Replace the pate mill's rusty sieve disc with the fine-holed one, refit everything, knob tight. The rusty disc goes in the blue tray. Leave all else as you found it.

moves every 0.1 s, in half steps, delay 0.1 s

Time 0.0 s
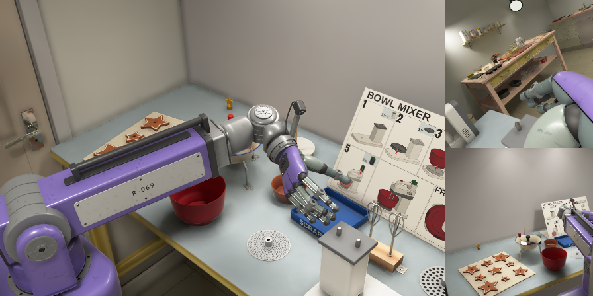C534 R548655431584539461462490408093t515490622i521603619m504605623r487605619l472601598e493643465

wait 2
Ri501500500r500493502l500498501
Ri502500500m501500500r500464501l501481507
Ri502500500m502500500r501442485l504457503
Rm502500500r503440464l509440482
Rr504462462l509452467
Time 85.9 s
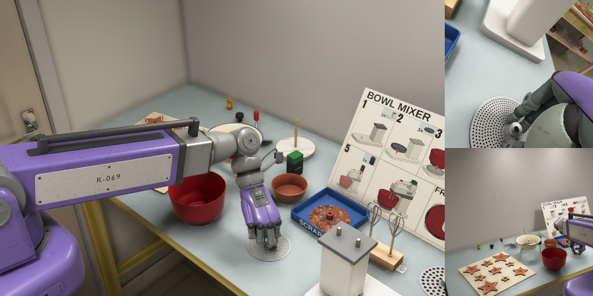C534 R516705454500600500535500406012t515534622i524562623m506560623r491532578l481532571e482649466

Rt500506497i499499500m500496498r500499498l501500499
Rt501512495i499496499m499494497r500499496l502499496
hold
Rt500508497i500496499m500496498r500499496l502500496
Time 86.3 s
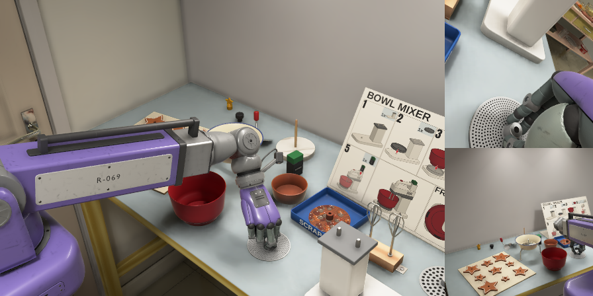C534 R516705454500600500535500406009t516536621i523561623m506558623r491531576l482531567e482649466

R499494497m500496498r500499496l502500496
R498486499r500499496l501499496
R499470506502500497500r500499496l501499496
R497456517504496493500r500499496l501499496
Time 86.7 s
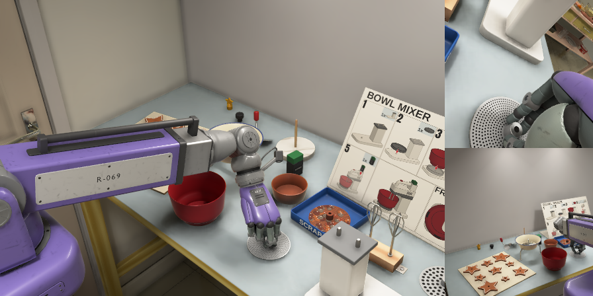C534 R516703454500600500535500406009t516535621i524561622m506559623r492530572l483530563e482648466

R496442537506492485500r500499496
R496434560510488474500t500509497i499496499m500495498r500499496l500500498
R501434581515482465500t501510497m500494498r500499496
R503436593519476458500t501512496i499495499r500500496l500501499
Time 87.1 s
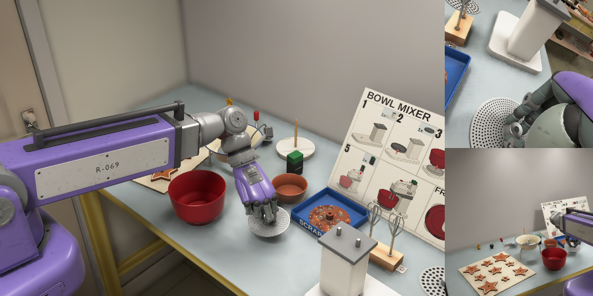C534 R516690466516598507542500409009t516536621i524561622m506558623r492528568l483530559e473638471

R504438600521474459500m500494497l500501499
R500440603517472466500i499494499m499493497r500500497
R493442604511470476500r500500497l501501499
R482442607502468488500
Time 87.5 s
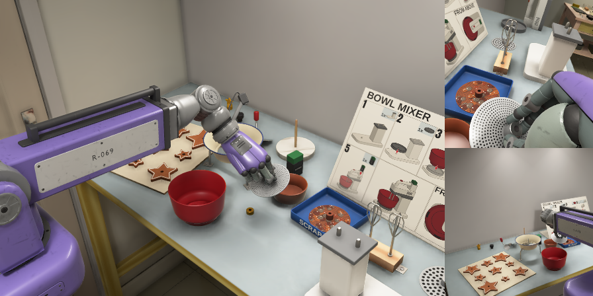C534 R517679485535591521556497417008t516536621i524561623m506558623r492528565l483531557e465634476

R469446604493468501500
R459448603485468515500
R451454601477470524500
R444464600472472530500
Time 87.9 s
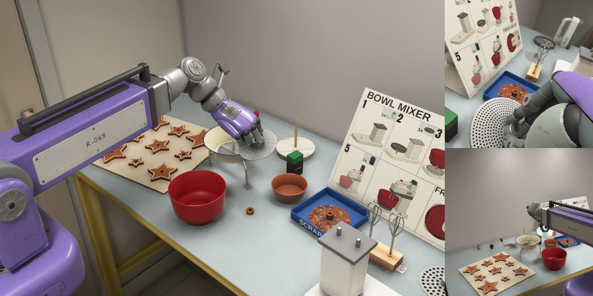C534 R509667509524595520575495434008t516536621i524560622m505558623r492528564l483531556e458622494

R447486592471476532500
R456508579474482529500
R469528560481486522500
R482538536486490513500
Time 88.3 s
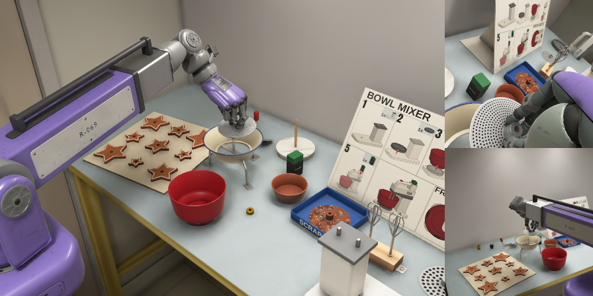C534 R499667524506600506583498444008t516536621i524560622m505558623r492528564l483531556e458618510

R493538517491494509500
R500526504
R500514500
R499510497499498502500
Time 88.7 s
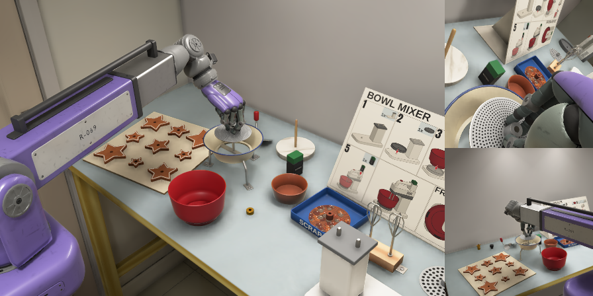C534 R498674528501600500585500447008t516536621i524560622m505558623r492528564l483531556e459623517

R499506497
Rt499511496l500500501
hold
hold
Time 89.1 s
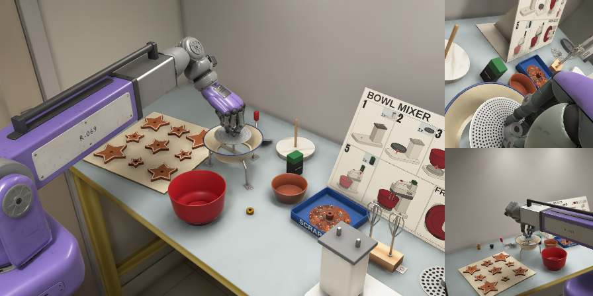C534 R498675528500600500586500448008t515536621i524560622m505558623r492528564l483531556e459625517

R500502496500500496500
R500506496499500493500
R500506496
R499506497499500497500
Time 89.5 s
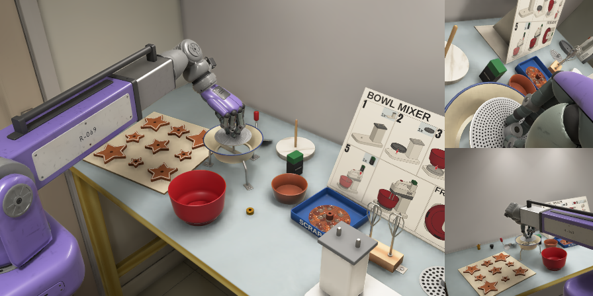C534 R498677527503600499586497448008t515536621i524560622m505558623r492528564l483531556e458627517

R499508497499500497500
R499508497
R500506496
hold
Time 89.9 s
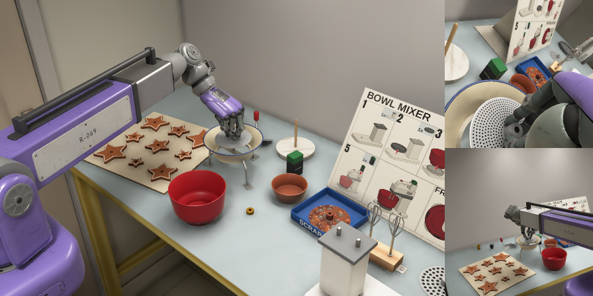C534 R498678527504600499586496448008t515536622i524560622m505558623r492528564l483531556e457628517

hold
hold
R501510498
R501524498
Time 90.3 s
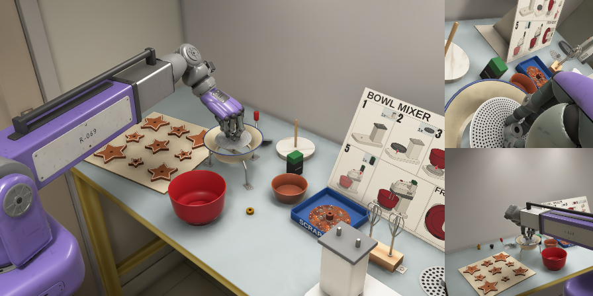C534 R498679527504600499586496448008t515536622i524560622m505558623r492528564l483531556e457629517

R501538498
R501552498t502512496
R501562498
R505502503500500500500
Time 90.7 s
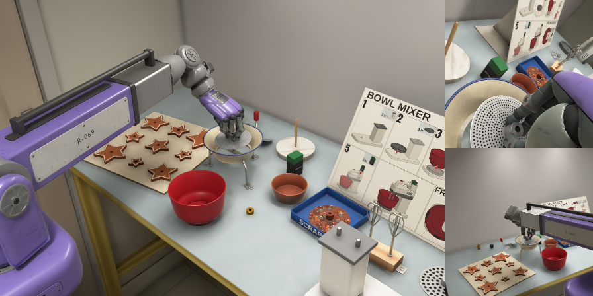C534 R497679527505600499586495449008t515536621i524560622m505557622r492528564l483531556e457630517

hold
R504498500
hold
hold
hold
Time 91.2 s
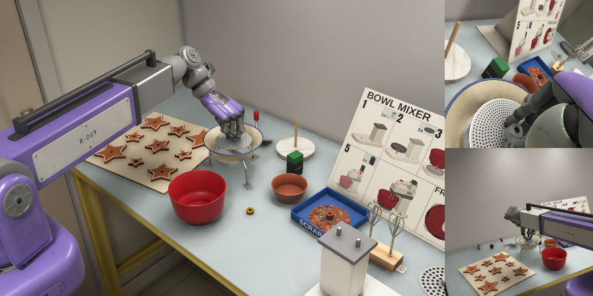C534 R498680528505600499586495449008t515535621i524559622m505558622r492528564l483531556e457630517

R502494497
R500494496
R500494496503500499500
hold
hold
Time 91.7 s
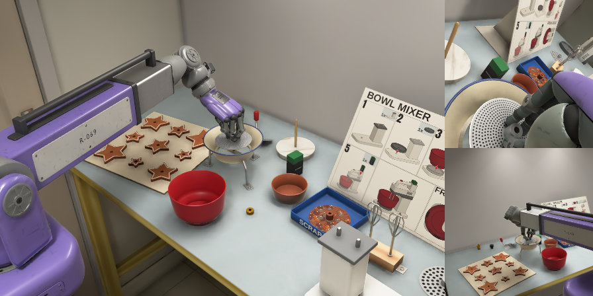C534 R498679528505600500586495449008t515535621i524559622m505557622r492528564l483531556e457629517

hold
R501500498t501514495i499497499
R501502498
R501504498
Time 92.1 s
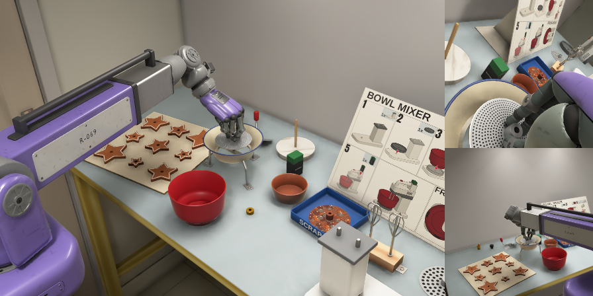C534 R498679528505600500586496449008t515535621i524559622m505557622r492528564l483531556e457629516

R501504498
R501504498
R501504498
hold
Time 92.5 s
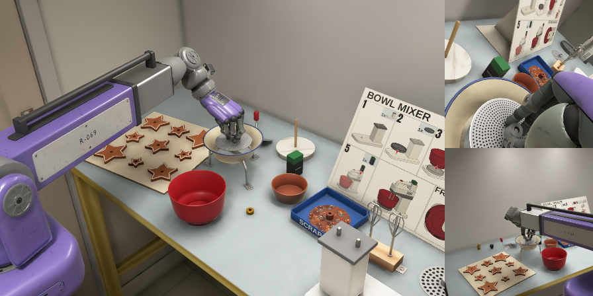C534 R498681528505600500586495449008t515536621i523560622m505558623r492528564l483531556e457630517

R502500497
R502500497
hold
hold
R501504498
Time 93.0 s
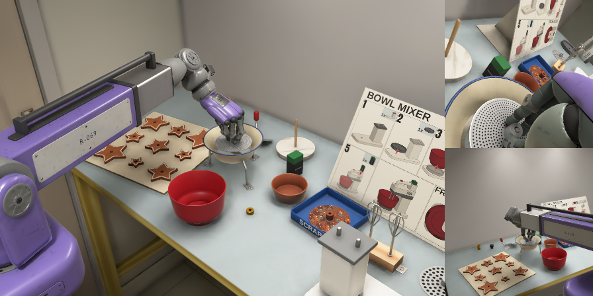C534 R498681528505600500586496449008t515536621i523560622m505558623r492528564l483531556e457631516

R501512498
R501516498
R502516497
R502514497
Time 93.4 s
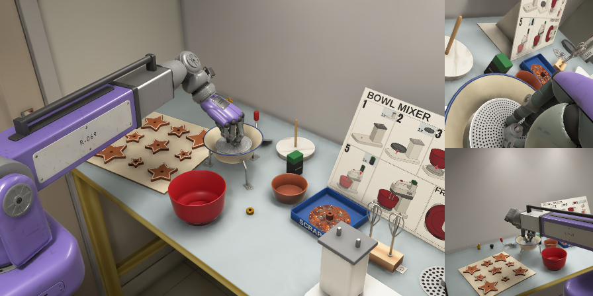C534 R498683528505600500586495449008t515536621i523560622m505558623r492528564l483531556e457633517

R501514498
R501514498
R501514498
R502510497
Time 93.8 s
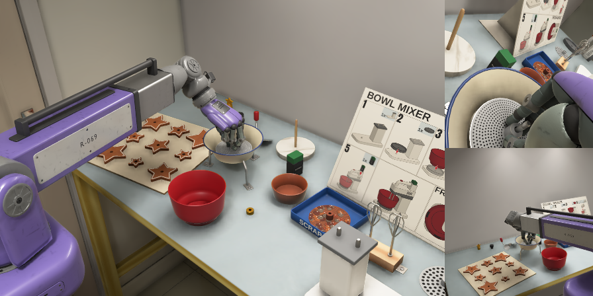C534 R498687528505600500586495449008t515536621i523560622m505558623r492528564l483531556e457636517

R502506497
hold
R501504498
Rt500513495m500493497
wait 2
R504502497t500506498i500498500m500496499
R504500497498498499500t501500500i500501500m500500499r500500501
R501498498t500499500m500501500r500500501
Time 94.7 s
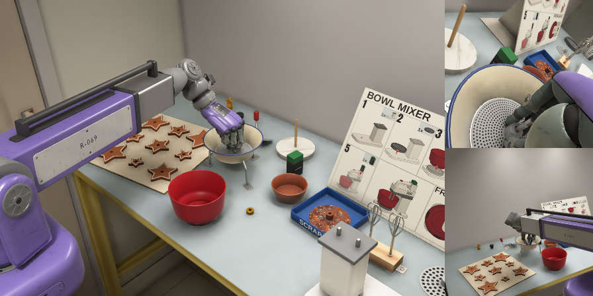C534 R498688528505600501586496449008t515536621i523560622m505558623r492528564l483531556e457637517

R501500498500496500500r500500499
Rt500499500i500501500m500501500r500500499
R501500498500496500500i500502500m500502500
R501500498t500495500i500505500m500506500r500500501
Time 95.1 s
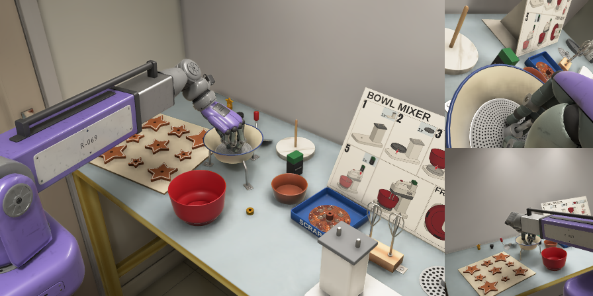C534 R498688528506600501587495451012t515534621i524562623m505559623r492528565l483531557e457637516

R501498498500498500500t500490500i500508500m500512500r500500504l499501504
R501488498500498500500t500487500i500508500m501510500r499502509l499500506
R499478497t500488501l500500510
R497462496t500497501r499502508l500501507
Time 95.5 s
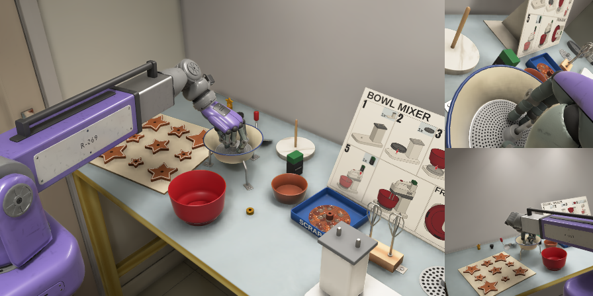C534 R498687528506600500588495452029t515526621i524569623m506570623r492529569l482532560e457636516

R497450498t500501500l500501506
R497444498t500503500r500501503l500501502
R499446502l500501502
R506450515497496501500l500500502
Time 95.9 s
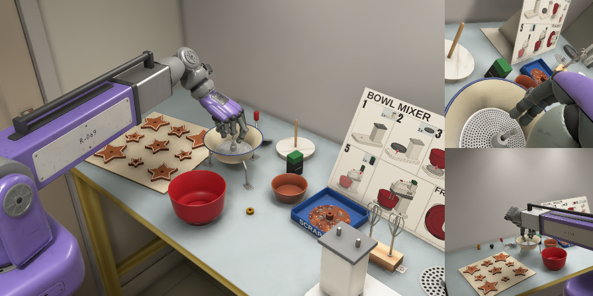C534 R497679528506600500588495452034t515522622i524571623m506571623r491531577l482532568e456629515

R515460534495490502500l500500503
R526480560489484503500l500500501
R537500582485476506500l500500501
R543516595482470508500
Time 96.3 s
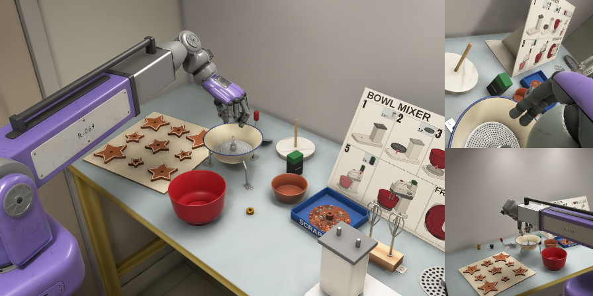C534 R500671534504600496591495458033t515523622i524571623m506571623r491531578l482532570e459622522

R546526599479464509500
R544534598481464510500
R543540595482464513500
R540546584484468512500
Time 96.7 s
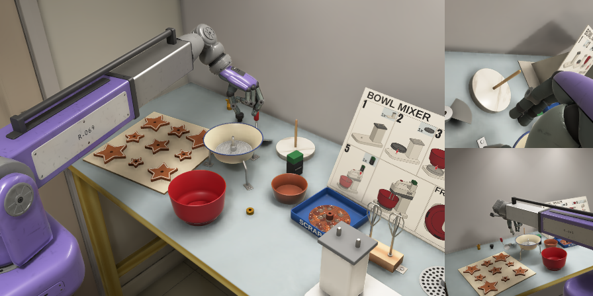C534 R509676554500598483598496480033t515523622i524571623m506571623r491531578l482532570e469626542

R533550571488474509500
R522546547493484505500
R512538527496490503500
R504526509
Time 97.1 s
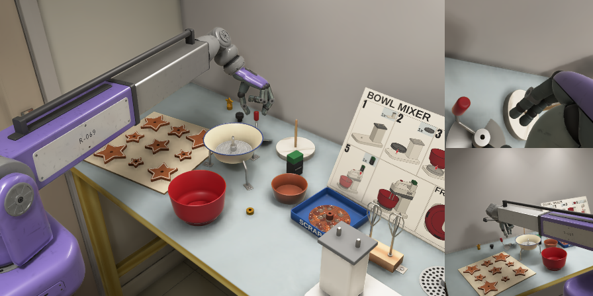C534 R516686569497596472600502498033t515523622i524571623m506571623r491531578l482532570e477634557

R502516501
R499506497502500501500
hold
hold
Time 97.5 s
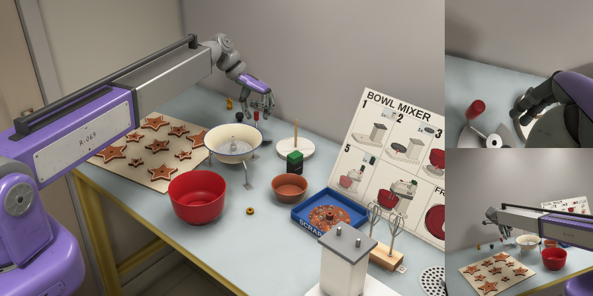C534 R516690570497596472600503500033t515523622i524571623m506571623r491531578l482532570e478638559

hold
R501510494
R500526488
R498540483
R497544480
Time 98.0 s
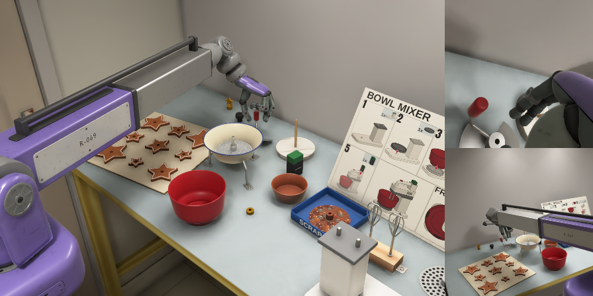C534 R516693570497596472600503500033t515523622i524571623m506571623r491531578l482532570e478640558

R498540483501500498500
R500530488
R500520491
R499510493
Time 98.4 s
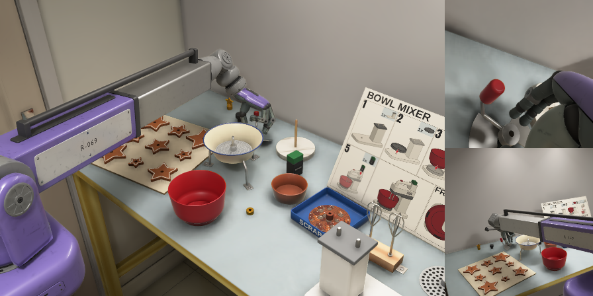C534 R516702567498596472600503500033t515523622i524571623m506571623r491531578l482532570e477648555

hold
hold
R501498498
hold
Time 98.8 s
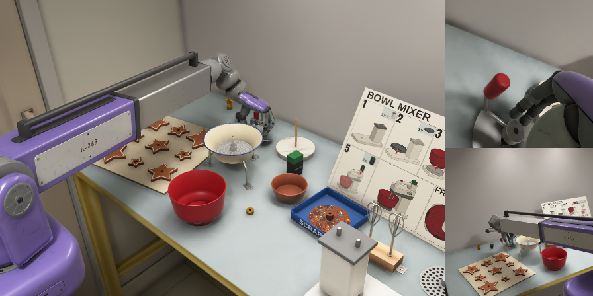C534 R516703566498596472600503500033t515523622i524571623m506571623r491531578l482532570e477649555

hold
Rt500503500i500497500m500497500
Rt500505500i500495500m500495500
Ri500495500m500495500
Rt500504500i500495500m500495500
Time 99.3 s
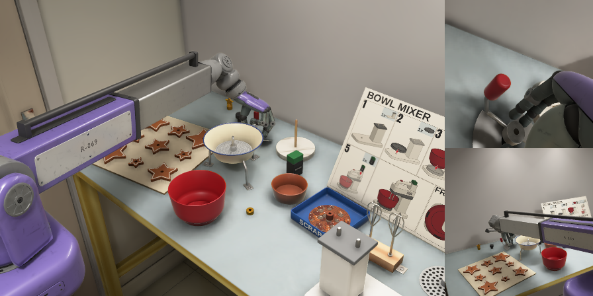C534 R516703566498596472600503500028t515526622i524569623m506569623r491531578l482532570e477649555

Rt500504500i500495500m500495500
Rt500504500i500495499m500495500
Rt499500500i500499500m500499500
Rt500507498i500497500m500497499r500500498
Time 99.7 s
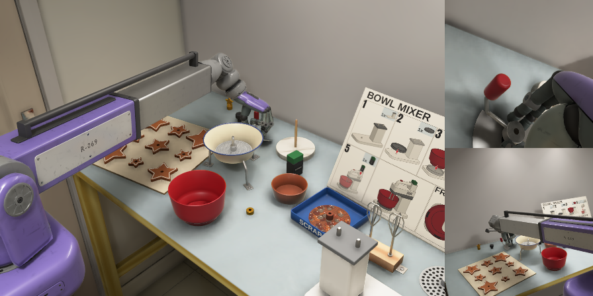C534 R516703566498596472600503500020t515528622i524563623m506563623r491531578l482532570e477649555

Rt501514495i499495499m500495497r500499496l501499497
Rt502518494i499492498m500492496l502499496
R500492496t502516494r500499496
R500484496t502516495i499491498m499491497r500499496l502500496
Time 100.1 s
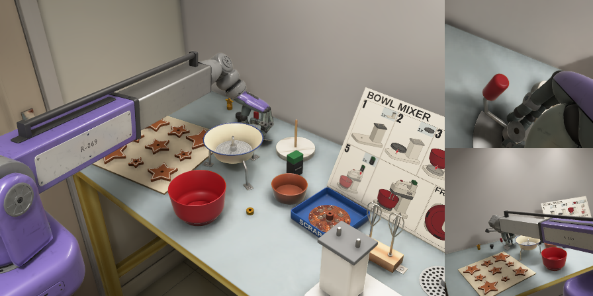C534 R516703566498596472600503500018t515530622i524563623m507564623r492531576l482531567e477649555

R500468496r500499496l501499496
R498450495502498501500t501513496i498493499m499492498r500499496l501499496
R496428491504498500500t501511497i498494499m500494498r500499496l501499496
R493410480509496500500t501513496i499493498m500493497r500499496
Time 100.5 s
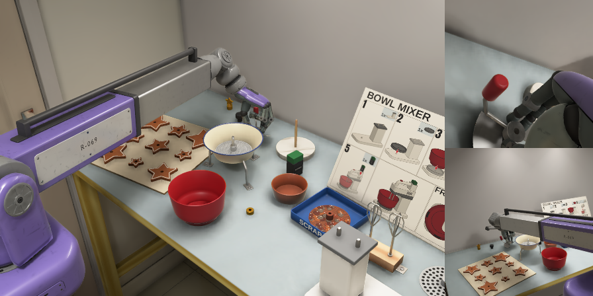C534 R516697566498596473600503501017t516530622i524563623m506563623r492530572l483530562e477644554

R487402465513496501500t502515495m500492497r500499496l500500498
R478406449516496500500t502517494i499492498r500499496l500501498
R471420433516496500500r500500496
R463438415517494498500r500500496l500501499
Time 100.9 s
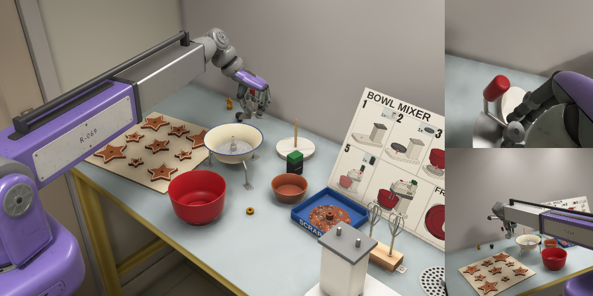C534 R513679560498598481600502504017t516530622i524562623m506563623r492528568l483530559e474628544

R460460404517494498500m499491496
R456476398516494500500
R459492401513496501500
R459506409512496500500
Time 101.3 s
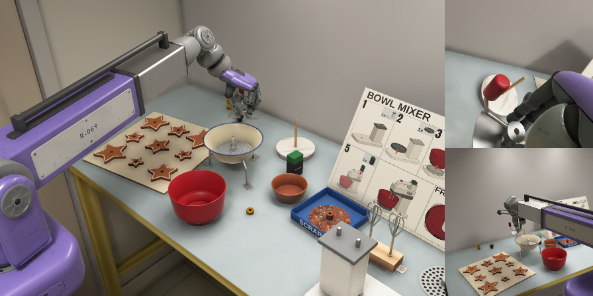C534 R504670540500600494600501509017t516530622i524562623m506563623r492528565l483531557e462620513

R469518428509498500500
R479526452506498501500
R490526476t501514495i499493498m500493497r500501498l501500500
R497520489t501511496i499494499m501494498
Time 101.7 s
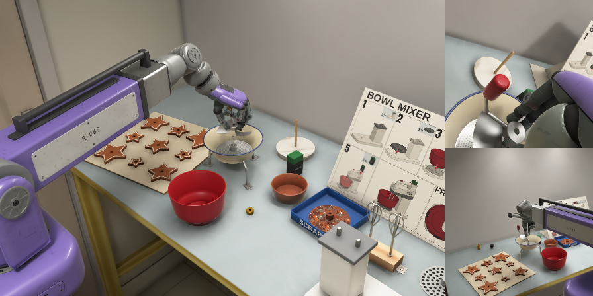C534 R498673528500600500599500510017t516530622i524562623m505563623r492528565l483531557e457623501

R500510496
Rm500494498
hold
hold
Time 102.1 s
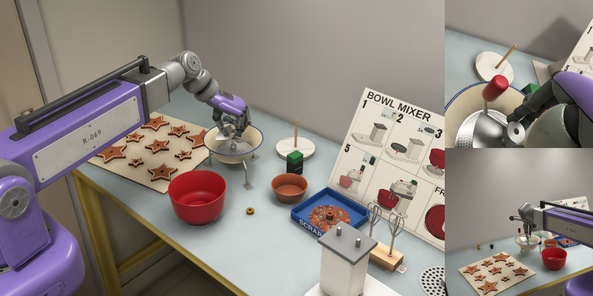C534 R498676527500600500599500510018t515530622i524562623m507563623r492529564l483531556e457626500

R500502500504500497500
R500504500505500496500
R499506497
R499506497503500499500
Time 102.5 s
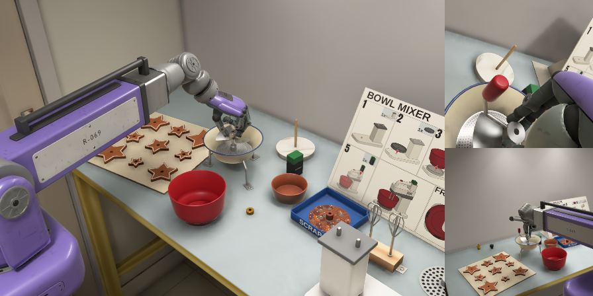C534 R498677528501600501599499510018t515530622i524562623m506563623r492529564l483531556e456627499

R499508497
R499508497
R501504498
hold
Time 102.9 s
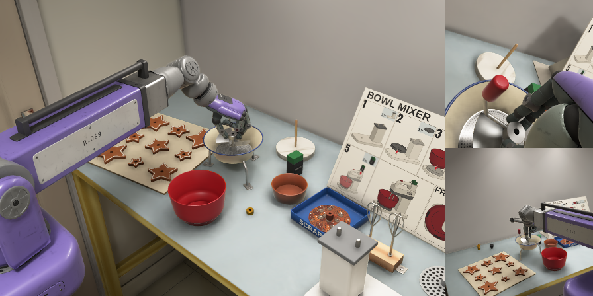C534 R498679528502600502599498510018t515530622i524562623m506563623r492529564l483531556e456628499

hold
hold
R499504497
R499512497
R501516498
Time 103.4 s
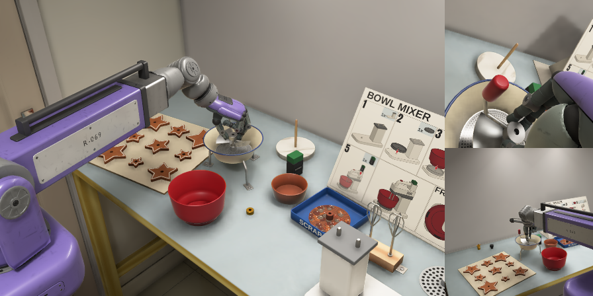C534 R498680528502600502599498510018t515530622i524562623m506563623r492529564l483531556e456629499

R501516498
R499516497
R499514497
R501510498
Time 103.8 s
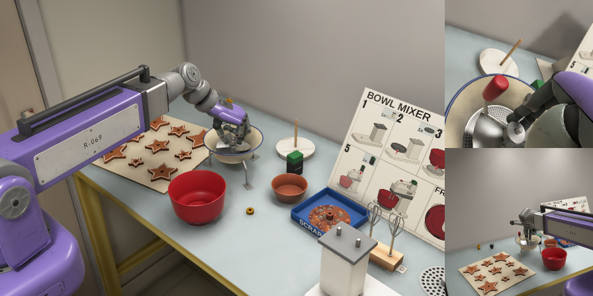C534 R498683528502600502599498510018t515530622i524562623m506563623r492529564l483531556e456632499

R501506498
hold
hold
Rt501509497i499496499m500495498
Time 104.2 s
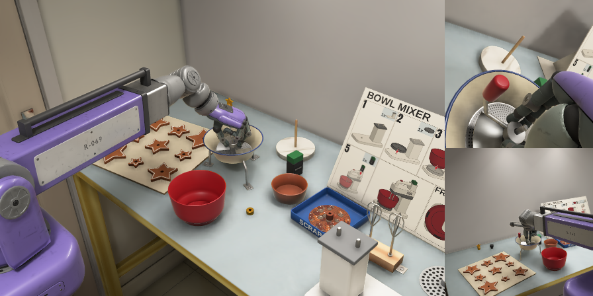C534 R498685528502600502599498510018t515530622i524562623m506563623r492529564l483531556e456633499

R501498498501498498500t500503499i500499499m500498499r500500499
R501498498501496498500t500499500i500501500m500501500r500500501
R499500497500496500500r499500500
Ri500501500m500501500r500500499
R501498498500498500500t500499500i500501500m500501500r500500499
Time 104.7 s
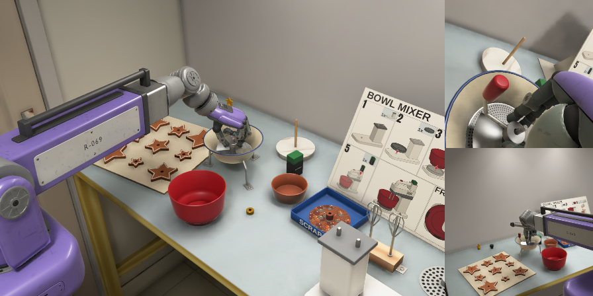C534 R498685528502600503599498512021t515528622i524563623m506564623r492529565l483531556e456633498

R501498498500496500500t500497500i500503500m500503500
R501496498t500493500i500508500m500507500r500500503l500499503
R499486497t500495500i500507500r499501507l499500505
R499472497t500498500r499501505l499501510
